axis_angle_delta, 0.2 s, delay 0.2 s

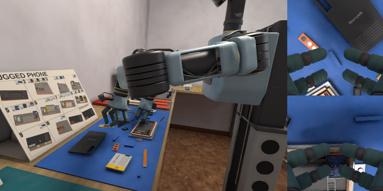R 404 -59 19, 24 -4 -97, -1 -100 4, 11, tips 19 -14 109, 19 13 109, -19 13 109, -19 -14 110. L 476 146 57, 15 21 -97, 81 -59 0, 20, tips 19 18 109, 19 -18 109, -19 -19 109, -19 19 109. Base. Camera 238 708 326, 20 -96 -21, -97 -21 6

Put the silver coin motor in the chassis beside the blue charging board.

right position: 4.6 -3.8 2.8; rotation: 0.58 -0.56 0.59 1.7; gripper: 1.4; thumb: 0.0 -0.2 0.0; index: 0.0 0.2 0.0; middle: 0.0 0.3 0.1; ring: 0.0 -0.2 0.0
left position: 0.0 0.0 0.0; gripper: 2.0; thumb: 0.0 0.0 0.0; index: 0.0 0.0 0.0; middle: 0.0 0.0 0.0; ring: 0.0 0.0 0.0
base: 0.0 0.0 0.0
